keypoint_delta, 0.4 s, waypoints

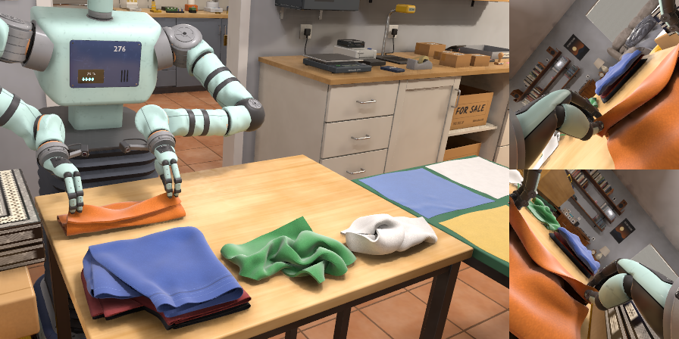R -335 458 881, 25 89 -38, 50 -45 -74, 1, tips 14 36 102, 17 50 105, 4 50 104. L -158 457 976, 21 89 -40, -42 45 79, 0, tips 13 -36 102, 18 -49 105, 3 -48 104. Base. Camera 1311, 2 37 93, 100 -6 0

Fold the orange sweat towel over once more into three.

R488520519510490483505492491t500508497i500491497m500498499 L489519520508491481504493489t502490496i498509496m500503498 B500500500
